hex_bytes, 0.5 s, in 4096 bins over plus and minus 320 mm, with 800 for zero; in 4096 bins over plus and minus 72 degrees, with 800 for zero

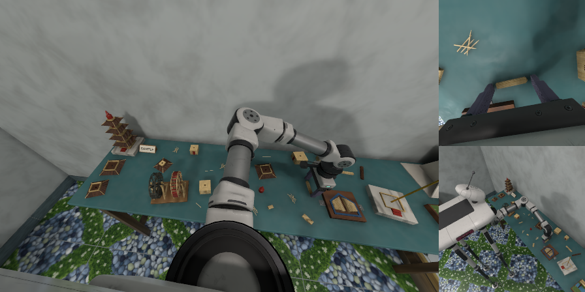R 419 621 317, -1 100 1, 10 -1 99, 78. Base. Camera 638, 0 74 67, 100 0 0

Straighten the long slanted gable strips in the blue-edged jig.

7A97CC72E7FF80492B4A8800800800
